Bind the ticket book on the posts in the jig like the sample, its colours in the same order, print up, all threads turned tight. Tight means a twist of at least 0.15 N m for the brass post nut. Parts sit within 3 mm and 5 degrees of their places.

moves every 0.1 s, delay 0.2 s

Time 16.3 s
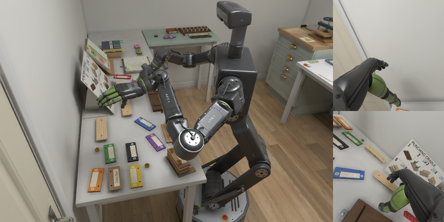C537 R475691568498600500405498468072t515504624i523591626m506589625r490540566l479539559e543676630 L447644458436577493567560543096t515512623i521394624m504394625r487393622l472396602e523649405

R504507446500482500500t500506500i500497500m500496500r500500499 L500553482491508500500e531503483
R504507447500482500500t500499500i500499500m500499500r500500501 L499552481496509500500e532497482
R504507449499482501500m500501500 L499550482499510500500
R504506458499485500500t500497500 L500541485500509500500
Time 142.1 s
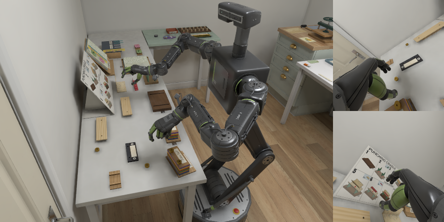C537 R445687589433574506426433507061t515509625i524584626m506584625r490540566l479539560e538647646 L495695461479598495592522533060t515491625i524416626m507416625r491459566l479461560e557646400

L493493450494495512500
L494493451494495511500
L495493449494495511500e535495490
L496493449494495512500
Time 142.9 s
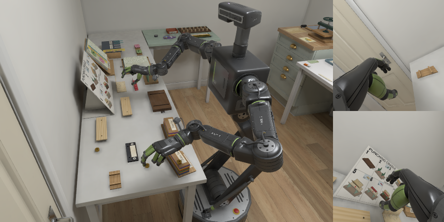C537 R445687589433574506426433507061t515509625i524584626m506584625r490540566l479539560e538647646 L488689419451584475574555538060t515491625i524416626m507416625r491459566l479461560e584645390

L500495470496497507500
L501497484498498504500
L501498495499499502500
hold
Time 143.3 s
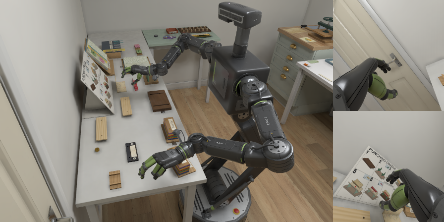C537 R445687589433574506426433507061t515509625i524584626m506584625r490540566l479539560e538647646 L487687403443575467565566537060t515491625i524416626m507416625r491459566l479461560e593644389

hold
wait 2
L500499501
L500499502
hold
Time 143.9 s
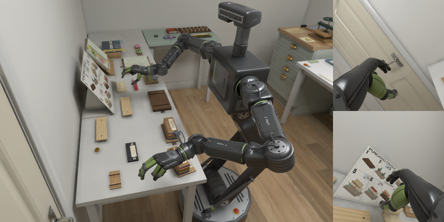C537 R445687589433574506426433507061t515509625i524584626m506584625r490540566l479539560e538647646 L487687402443575466565567537060t515491625i524416626m507416625r491459566l479461560e593644389

hold
hold
B500501504
B500504517
B501507534
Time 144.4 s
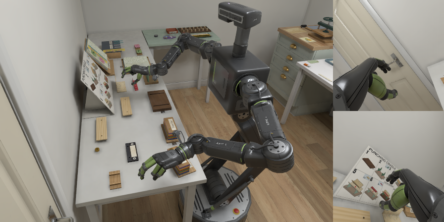C537 R445687589433574506426433507061t515509625i524584626m506584625r490540566l479539560e538647646 L486687403443575466565567537060t515491625i524416626m507416625r491459566l479461560e593645389

B501510550
L501500497 B501513561
B501515565
B501514563
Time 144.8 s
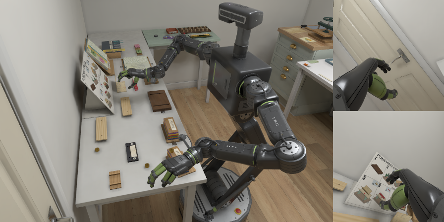C537 R440687573433574500426433500061t515509625i524584626m506584625r490540566l479539560e527647638 L498687391446575461561567543060t515491625i524416626m507416625r491459566l479461560e605645387

B500512556
B500509545
B500506529
B500502511
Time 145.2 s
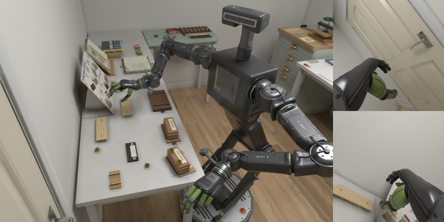C537 R435687537434574488427433486061t515509625i524584626m506584625r490540566l479539560e508647617 L526688369454575452552567554060t515491625i524416626m507416625r491459566l479461560e632644386

hold
hold
hold
hold
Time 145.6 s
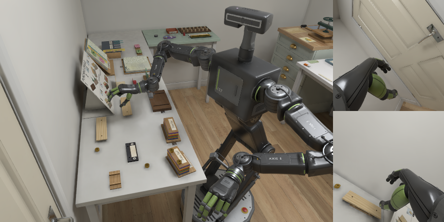C537 R435687527435574484428433483061t515509625i524584626m506584625r490540566l479539560e504647611 L535687364457575449549567556060t515491625i524416626m507416625r491459566l479461560e639645386

hold
hold
hold
hold
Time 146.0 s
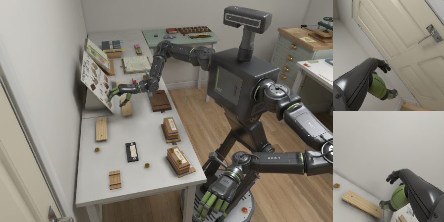C537 R435687528435574484428433483061t515509625i524584626m506584625r490540566l479539560e504647611 L534687365457575449549567556060t515491625i524416626m507416625r491459566l479461560e639645386

R497501494501499496500t500501500
R494504486502497492500t500505500i499498500m500498500r500501498l500500499
R490506477504495489500t500504500i500496500m500496500r500501500l501500500
R487507472505495486500i500498500m500498500
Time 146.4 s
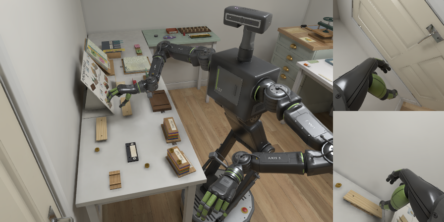C537 R434688526438577484426436481060t515510625i524584626m506584625r490540566l479539560e503647611 L534687365457575449549567556060t515491625i524416626m507416625r491459566l479461560e639645386

R487507470505494485500t500503500i500496500m500496500r500500501l500500501
R487508470505494485500i500499500m500499500l499500500
R487508470506494485500t500505500i500497500m500498500r500500497l500500498
R487508470507494485500i500495500m500495500r500499500l501500500
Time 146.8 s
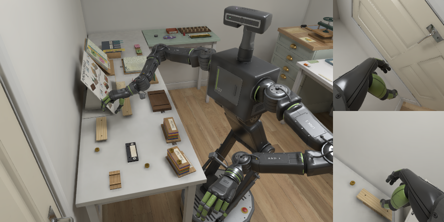C537 R428692512459590485415457470051t515515625i524580626m506580625r490541566l479539560e494648599 L534687365457575449549567556060t515491625i524416626m507416625r491459566l479461560e639645386

R486508469507494485500t500504500i500495500r500500501l501500501e481493461
R486509469507494485500t500504500i500494500m500495500l500500501e482491457
R486509469507494485500t500502500i500498500m500499500
R486510467507494486500t500506499i500497499m500498499r500500498l500500498
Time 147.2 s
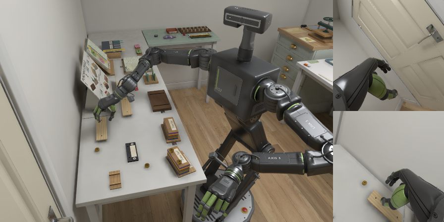C537 R423696500479597491411478460042t515519625i524575626m506575625r490540566l479539560e488646587 L534687365457575449549567556060t515491625i524416626m507416625r491459566l479461560e639644386

R485512463506493490500t500502500m500499500r499500500l500500499
R486517464504493493500t500505499i500496500m500497500r500500498l500500498
R491525477502495497500t500498500i500501501m500499501r500500501l500500501
R496531491
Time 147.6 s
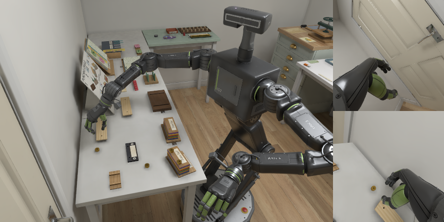C537 R417702485498600499413498450035t515523624i524571625m506573625r490540565l479539558e482645565 L534687364457575449549567556060t515491625i524416626m507416625r491459566l479461560e639645386

R499529501
R500521503
R501512503
hold
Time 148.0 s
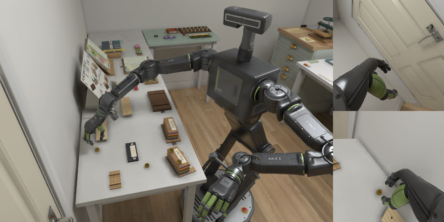C537 R415714481500600500415500447036t515522624i524572626m506572625r490540566l478539559e482651554 L534687364457575449549567556060t515491625i524416626m507416625r491459566l479461560e639645386

hold
hold
hold
hold
hold
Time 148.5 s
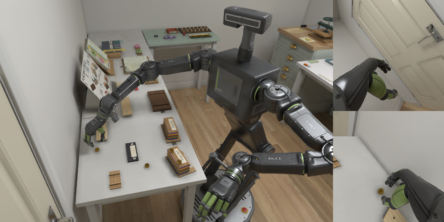C537 R415716481500600500415500447037t515521624i524572626m506572625r490540566l478539559e482653553 L534687364457575449549567556060t515491625i524416626m507416625r491459566l479461560e639645386

R500499502
hold
R500499502
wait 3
R499509499
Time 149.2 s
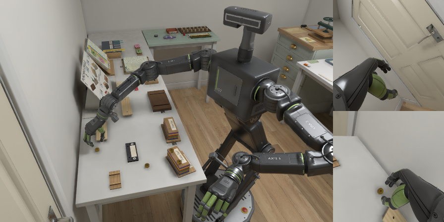C537 R415716481500600500415500447037t515521624i524572626m506572625r490540566l478539559e482653553 L534687364457575449549567556060t515491625i524416626m507416625r491459566l479461560e639645386

R496518496500500499500
R497521496
R499518498
R501513500
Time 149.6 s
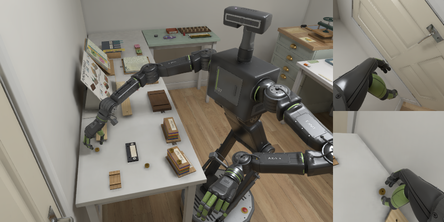C537 R414721480501600500415501447037t515521624i524572626m506572625r490540566l478539559e483655550 L534687364457575449549567556060t515491625i524416626m507416625r491459566l479461560e639645386

R501508501
R501505502
R501504501
hold
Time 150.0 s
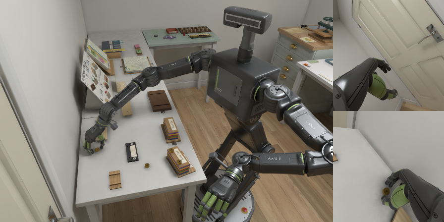C537 R413727479501600500415501448036t515521624i524572626m506572625r490540566l478539559e484659547 L534687364457575449549567556060t515491625i524416626m507416625r491459566l479461560e639645386

hold
Rt500504500i500494500m500495500
hold
R502503502t500504500i500494500m500495500
Rt500504500i500493499m500495500
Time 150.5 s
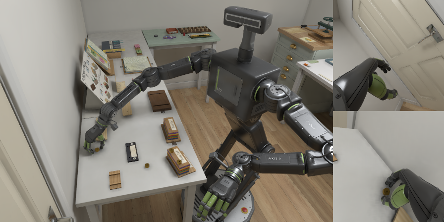C537 R413727479500600500415500448034t515522624i524571626m506571625r490540566l478539559e484659547 L534687364457575449549567556060t515491625i524416626m507416625r491459566l479461560e639645386

Ri500493499m500495500
Rt500504500i500493500m500495500
Ri500495500m500495500
Rt500504500i500495500m500495500
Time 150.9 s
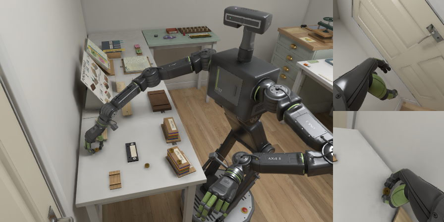C537 R413727479500600499415500448022t515527624i524564625m506564625r490540566l478539559e484659547 L534687364457575449549567556060t515491625i524416626m507416625r491459566l479461560e639645386

Rt500499500i500494500m500500499
Rt500502500i500499500m500499500
Rt500507499i499498499m500497499r500500499l500500499
Rt500510498i499497499m500496499r500500497l501500497
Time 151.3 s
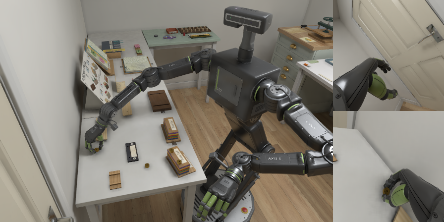C537 R413727479500600500415500448018t515527625i524559626m506560626r490540566l478539559e484659546 L534687364457575449549567556060t515491625i524416626m507416625r491459566l479461560e639645386

Ri499496498m500496498
Rt501509498i499495498m500495498r500500497l501501497
Rr500500497
Rr500500497l500500498
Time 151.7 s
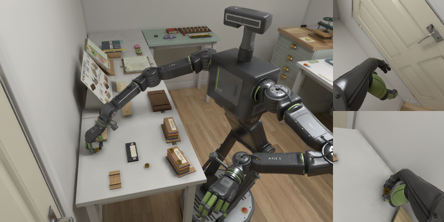C537 R413727479500600500415500448017t515529625i524560626m506560626r490540563l479539557e484659546 L534687364457575449549567556060t515491625i524416626m507416625r491459566l479461560e639645386

Rr500500497l500500498
R501502502
R501498502
R501493502r500501499l500501499e498493501
